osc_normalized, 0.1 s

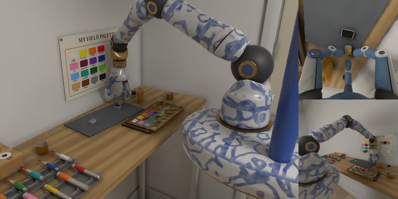R 620 -119 31, 0 0 -100, 97 -22 0, 27, tips 0 -21 133, 19 11 133, -19 10 133. Base. Camera -77 761 474, 49 -79 -37, -85 -53 1

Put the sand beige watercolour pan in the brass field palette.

[0.001, -0.001, -0.029, 0.000, 0.000, 0.000, 0.62, 0.000, 0.000, 0.000, 0.000, 0.000, 0.000, 0.000, 0.000, 0.000, 0.000, 0.000, 0.000]
